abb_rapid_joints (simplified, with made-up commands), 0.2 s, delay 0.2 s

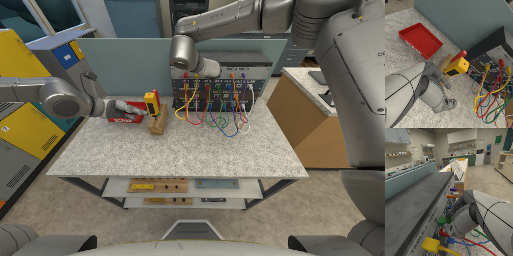R joints 114 30 -103 77 -106 96 -9, 729 -77 1121, 66 -2 -75, -3 -100 0, 5, tips 16 35 134, 17 64 135, 7 48 68, -11 47 60. L joints 98 93 -110 124 -86 20 -68, 526 196 1068, 12 -90 -42, -72 -37 59, 16, tips 15 -28 134, 16 -74 135, 7 -46 80, -11 -44 71. Torso joints 715. Base. Head 0 48. Camera 135 2 1412, 67 0 -74, 0 -100 0
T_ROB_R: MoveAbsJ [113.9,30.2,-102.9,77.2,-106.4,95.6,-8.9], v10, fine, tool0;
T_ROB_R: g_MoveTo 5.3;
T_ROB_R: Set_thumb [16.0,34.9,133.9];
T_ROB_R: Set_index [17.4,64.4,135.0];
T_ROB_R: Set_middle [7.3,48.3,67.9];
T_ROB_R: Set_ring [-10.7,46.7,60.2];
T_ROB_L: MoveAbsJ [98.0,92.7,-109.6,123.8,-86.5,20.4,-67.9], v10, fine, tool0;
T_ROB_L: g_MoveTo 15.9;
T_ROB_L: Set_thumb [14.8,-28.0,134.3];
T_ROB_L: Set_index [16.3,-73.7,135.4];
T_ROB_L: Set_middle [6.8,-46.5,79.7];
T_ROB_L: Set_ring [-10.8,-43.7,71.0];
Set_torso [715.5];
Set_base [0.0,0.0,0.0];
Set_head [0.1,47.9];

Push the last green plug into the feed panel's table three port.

T_ROB_R: MoveAbsJ [113.9,30.5,-103.0,77.6,-106.4,95.5,-8.8], v10, fine, tool0;
T_ROB_R: g_MoveTo 0.0;
T_ROB_R: Set_thumb [18.0,65.9,120.9];
T_ROB_R: Set_index [22.8,34.1,120.5];
T_ROB_R: Set_middle [7.2,48.1,68.2];
T_ROB_R: Set_ring [-10.6,46.0,60.6];
T_ROB_L: MoveAbsJ [98.0,92.8,-109.6,123.7,-86.4,20.4,-68.0], v10, fine, tool0;
T_ROB_L: g_MoveTo 16.1;
T_ROB_L: Set_thumb [14.5,-28.1,134.2];
T_ROB_L: Set_index [16.1,-73.2,135.3];
T_ROB_L: Set_middle [6.7,-46.7,79.6];
T_ROB_L: Set_ring [-10.8,-43.7,71.1];
Set_base [0.1,0.0,0.0];
Set_head [0.1,47.7];
